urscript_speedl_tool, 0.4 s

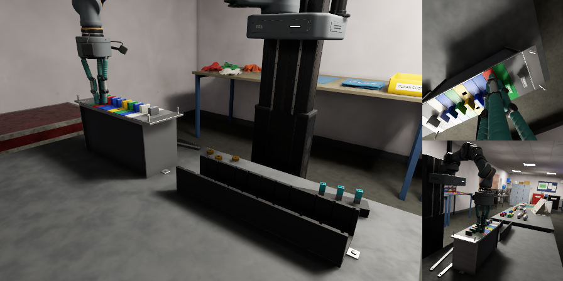R -369 205 905, 0 100 0, -92 0 40, 14. Base. Camera 408, 1 36 93, 100 -2 0

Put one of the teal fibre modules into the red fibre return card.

speedl(in_tool([0.000, 0.000, 0.000, 0.00, 0.00, 0.00]), a=5)
rq_move(198)
set_base([0.000, 0.000, 0.000])
